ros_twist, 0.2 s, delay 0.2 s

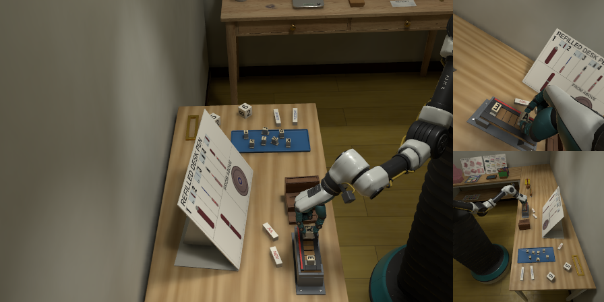R 634 -172 126, 11 14 -98, 76 -65 -1, 7, tips 15 30 124, 16 59 126, 6 45 63, -10 43 56, -22 42 50. Base. Camera 1350 467 1237, -44 -62 -65, -79 62 -5

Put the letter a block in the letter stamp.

twist: {linear: {x: -0.006, y: -0.005, z: 0.000}, angular: {x: 0.00, y: 0.00, z: 0.00}}
gripper: {position: 0.000}
thumb: {thumb_x: 0.000, thumb_y: 0.000, thumb_z: 0.000}
index: {index_x: 0.000, index_y: 0.000, index_z: 0.000}
middle: {middle_x: 0.000, middle_y: 0.000, middle_z: 0.000}
ring: {ring_x: 0.000, ring_y: 0.000, ring_z: 0.000}
little: {little_x: 0.000, little_y: 0.000, little_z: 0.000}
cmd_vel: {linear: {x: 0.000, y: 0.000}, angular: {z: 0.00}}
